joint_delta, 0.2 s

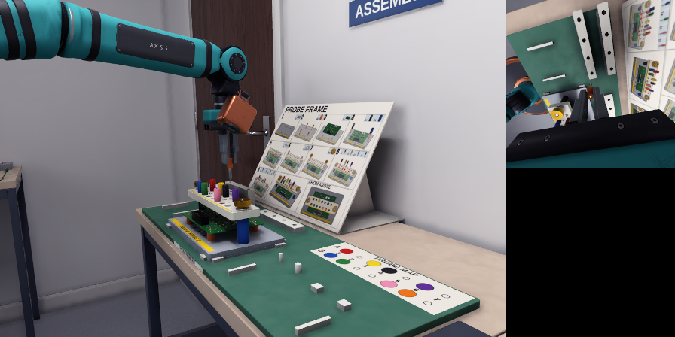R joints -12 -2 99 0 83 105, 624 114 139, 0 -1 -100, 100 -6 0, 11. Camera 178 -729 265, 51 84 -16, 85 -52 -3

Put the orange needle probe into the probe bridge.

R546461512500527454489
